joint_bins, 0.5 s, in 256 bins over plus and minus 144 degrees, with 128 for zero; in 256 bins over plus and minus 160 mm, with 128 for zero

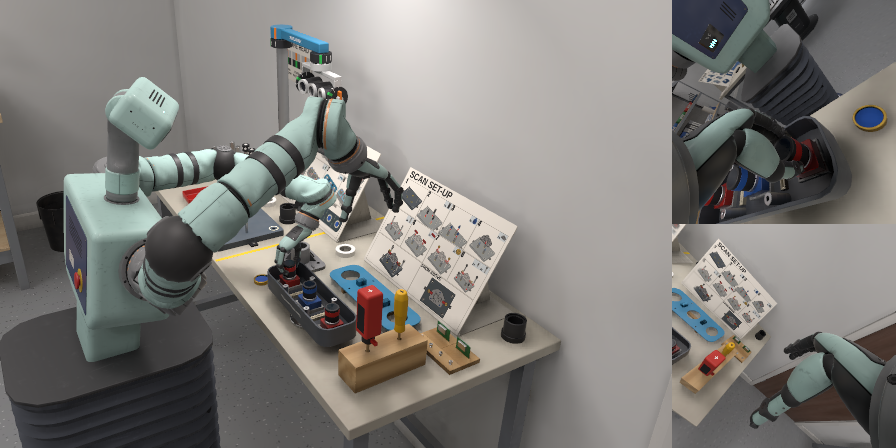R joints 46 132 -8 100 152 -90 42, 391 -405 1263, 0 1 -100, 100 0 0, 81, tips 13 -10 103, 18 89 104, 3 90 105. L joints 89 36 -77 77 159 -112 -68, 452 52 891, 0 0 -100, 96 29 0, 28, tips 13 -18 104, 18 -59 105, 3 -58 105. Torso joints 210. Base. Camera -157 -1238 1746, 45 77 -46, 87 -50 1

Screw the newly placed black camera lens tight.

128 128 128 128 128 128 128 255 128 128 128 128 128 128 128 128 128 128 128 128 128 128 128 128 137 128 137 128 128 119 128 128 121 128 128 128 128 128
